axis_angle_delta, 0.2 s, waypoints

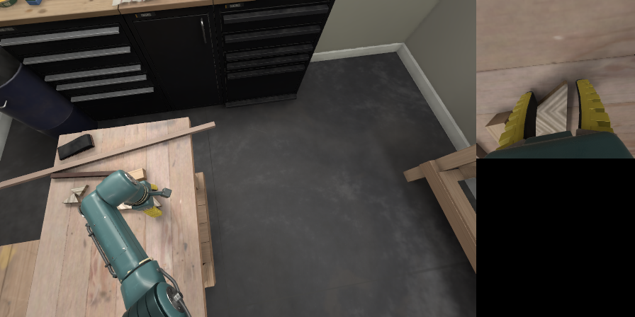R 301 327 7, 0 0 -100, -86 -51 0, 70. Base. Camera 255 12 728, 35 8 -93, 22 -98 0

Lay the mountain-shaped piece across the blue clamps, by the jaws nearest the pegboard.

position: -0.6 -0.1 -0.1; rotation: 0.03 0.05 -1.00 5.8; gripper: 6.9
base: 0.0 0.0 0.0
